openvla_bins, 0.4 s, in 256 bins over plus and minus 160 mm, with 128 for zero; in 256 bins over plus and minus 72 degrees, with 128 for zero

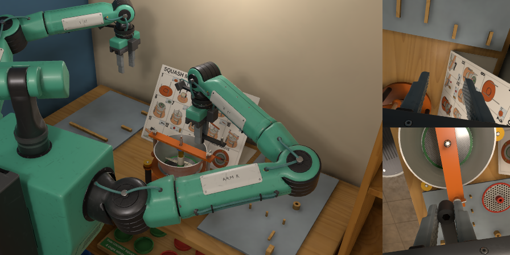R 29 29 1382, -3 81 58, 54 -48 69, 21. L -230 -218 1634, -3 81 59, 54 -48 69, 47. Base. Camera 1108, 3 -81 -58

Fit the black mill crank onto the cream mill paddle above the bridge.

97 97 148 128 128 128 0 127 128 128 128 128 128 108 128 128 128
